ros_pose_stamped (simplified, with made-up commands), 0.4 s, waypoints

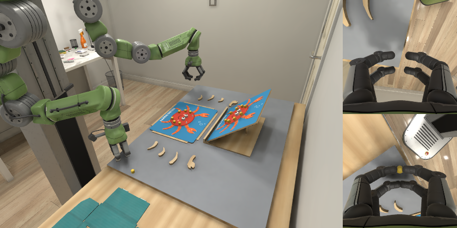R 278 -174 21, 0 0 -100, -62 79 0, 8, tips 18 -12 130, 18 12 130, -18 6 130, -18 -6 130. L 513 456 75, 1 0 -100, -98 21 -1, 19, tips 18 17 131, 18 -17 131, -18 -17 130, -18 17 130. Base. Camera 606 -741 580, -17 83 -53, 98 16 -6
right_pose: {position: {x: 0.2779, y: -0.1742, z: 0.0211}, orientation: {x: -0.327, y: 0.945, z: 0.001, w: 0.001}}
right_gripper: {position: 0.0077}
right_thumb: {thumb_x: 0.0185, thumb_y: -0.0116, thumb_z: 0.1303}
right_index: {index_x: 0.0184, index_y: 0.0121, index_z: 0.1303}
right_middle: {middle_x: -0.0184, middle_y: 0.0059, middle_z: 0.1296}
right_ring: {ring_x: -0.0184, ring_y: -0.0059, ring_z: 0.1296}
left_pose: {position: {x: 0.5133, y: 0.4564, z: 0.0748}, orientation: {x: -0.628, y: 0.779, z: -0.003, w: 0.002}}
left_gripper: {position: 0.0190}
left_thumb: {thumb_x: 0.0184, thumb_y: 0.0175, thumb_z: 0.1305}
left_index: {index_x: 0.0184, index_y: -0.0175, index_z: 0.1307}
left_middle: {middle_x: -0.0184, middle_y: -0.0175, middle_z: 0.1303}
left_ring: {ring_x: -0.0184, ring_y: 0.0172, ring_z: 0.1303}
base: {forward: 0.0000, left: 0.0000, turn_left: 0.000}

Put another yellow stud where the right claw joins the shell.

right_pose: {position: {x: 0.3159, y: -0.1384, z: 0.0437}, orientation: {x: -0.264, y: 0.965, z: 0.000, w: 0.001}}
right_gripper: {position: 0.0000}
right_thumb: {thumb_x: 0.0185, thumb_y: -0.0070, thumb_z: 0.1275}
right_index: {index_x: 0.0184, index_y: 0.0031, index_z: 0.1263}
right_middle: {middle_x: -0.0184, middle_y: -0.0011, middle_z: 0.1257}
right_ring: {ring_x: -0.0184, ring_y: 0.0011, ring_z: 0.1257}
left_pose: {position: {x: 0.5132, y: 0.4564, z: 0.0749}, orientation: {x: -0.628, y: 0.779, z: -0.003, w: 0.002}}
left_gripper: {position: 0.0187}
left_thumb: {thumb_x: 0.0184, thumb_y: 0.0166, thumb_z: 0.1306}
left_index: {index_x: 0.0184, index_y: -0.0171, index_z: 0.1303}
left_middle: {middle_x: -0.0184, middle_y: -0.0177, middle_z: 0.1304}
left_ring: {ring_x: -0.0184, ring_y: 0.0164, ring_z: 0.1302}
